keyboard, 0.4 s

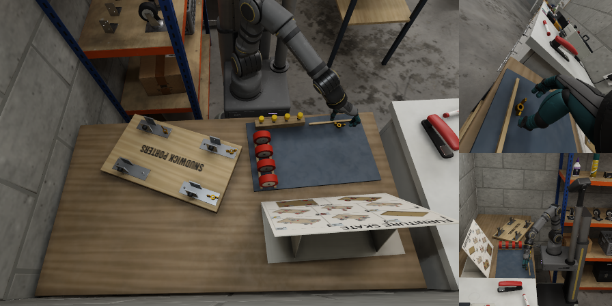R 367 835 530, 0 100 0, 94 0 -33, 54, tips 13 6 105, 20 72 106, 6 73 105. Base. Camera 890, -5 90 44, 100 5 0

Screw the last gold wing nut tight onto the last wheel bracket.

> d1 f16 w1 x9 thumb 0 5 0 index 0 -4 0 middle 0 -5 0
